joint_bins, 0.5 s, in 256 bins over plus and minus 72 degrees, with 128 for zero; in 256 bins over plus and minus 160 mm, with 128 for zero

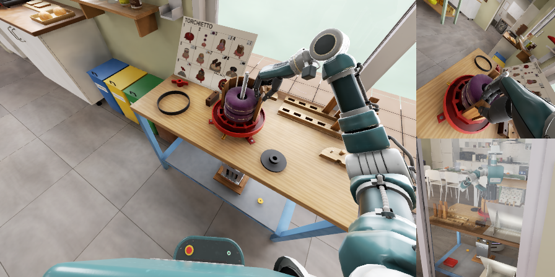R joints 57 39 -31 86 83 -89 -33, 595 -165 193, -1 6 -100, 44 90 5, 5, tips 16 36 125, 24 57 125, 6 56 125, -10 43 56, -22 42 51. Torso joints 623. Base. Camera 126 1 574, 58 4 -81, 6 -100 0

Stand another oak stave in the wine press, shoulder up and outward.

128 128 128 128 128 128 128 16 128 119 130 129 132 129 128 132 130 128 128 128 128 128 128 128 128 128 128
